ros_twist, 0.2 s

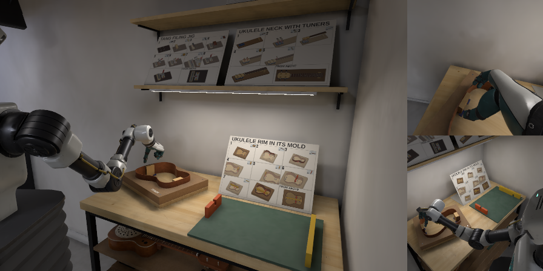R 675 -294 1008, 26 29 -92, 80 -60 4, 66, tips 15 5 126, 24 86 125, 6 86 125, -10 40 66, -21 39 59. Base. Camera -585 -610 1414, 98 2 -21, 3 -100 0

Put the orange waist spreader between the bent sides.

twist: {linear: {x: -0.044, y: -0.055, z: 0.000}, angular: {x: -0.27, y: 0.07, z: 0.65}}
gripper: {position: 0.055}
thumb: {thumb_x: 0.000, thumb_y: 0.030, thumb_z: -0.001}
index: {index_x: 0.000, index_y: -0.015, index_z: 0.001}
middle: {middle_x: 0.000, middle_y: -0.017, middle_z: 0.000}
ring: {ring_x: 0.000, ring_y: 0.000, ring_z: 0.000}
little: {little_x: 0.000, little_y: 0.000, little_z: 0.000}
cmd_vel: {linear: {x: 0.000, y: 0.000}, angular: {z: 0.00}}
